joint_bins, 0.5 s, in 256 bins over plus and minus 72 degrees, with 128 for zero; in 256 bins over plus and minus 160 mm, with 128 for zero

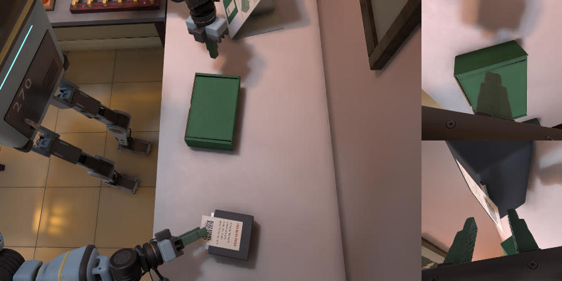R joints 51 48 -41 87 99 -26 55, 620 -255 87, 69 63 -36, -42 -6 -91, 42. L joints 71 47 -44 104 70 -92 115, 523 256 150, 19 -23 -95, 93 -27 25, 0. Torso joints 456. Base. Camera 736 -255 1005, -16 27 -95, 96 27 -9

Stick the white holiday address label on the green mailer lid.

128 128 128 128 128 128 128 0 128 128 128 128 128 128 128 0 128 128 128 128
